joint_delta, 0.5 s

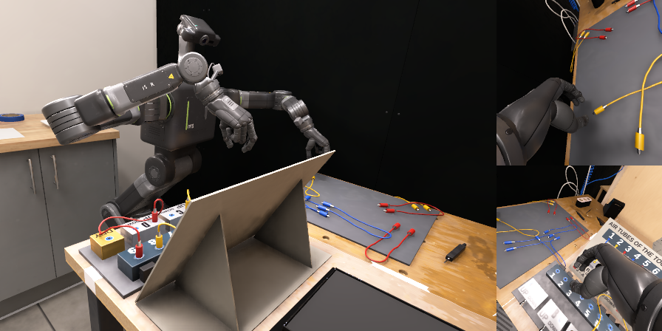R joints 91 75 -58 117 93 -77 39, 430 -273 1089, -5 26 -96, 98 17 0, 28, tips 15 25 124, 23 69 125, 6 69 125, -10 40 66, -22 39 59. L joints 96 53 -92 112 55 -78 75, 524 229 941, 0 0 -100, -98 -21 0, 28, tips 15 -26 124, 23 -68 126, 6 -68 126, -10 -40 66, -21 -39 60. Torso joints 257. Base. Camera 812 -956 1292, -43 85 -32, 88 47 8

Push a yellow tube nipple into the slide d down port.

R501500500500500499500501t500500500i500500500m500500500r500500500l500500500 L462465467486446526550500t500500500i500500500m500500500r500500500l500500500 B500500500
